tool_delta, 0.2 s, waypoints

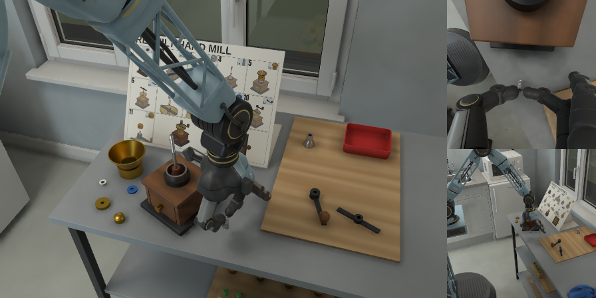R -16 710 583, 0 100 0, 65 0 76, 7, tips 0 -17 158, 30 100 175, 0 13 160, -30 108 170. Base. Camera 769, -2 66 75, 100 3 0

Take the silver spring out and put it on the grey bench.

R500500522499500499493t500505498i500500500m500493497r500500500
